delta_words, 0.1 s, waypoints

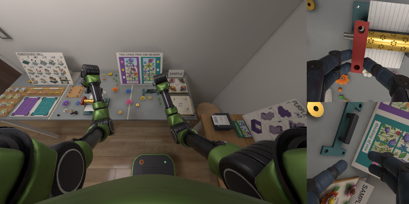R 27 682 588, -22 69 68, -47 -69 55, 32, tips 0 -25 145, 12 24 147, -12 24 146. L -434 639 482, 3 100 0, -100 3 -1, 12, tips 0 14 145, 12 -15 147, -12 -15 147. Base. Head 0 57. Camera 800, 0 84 54, 100 0 0

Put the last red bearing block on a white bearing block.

R left 20 down 11 away 27 tipaway 8 ccw 31 tipright 30 open 1t500499500i500501500m500500500 L right 0 tipaway 0 close 12t500486493i500514494m500512495 B500499500 E498500
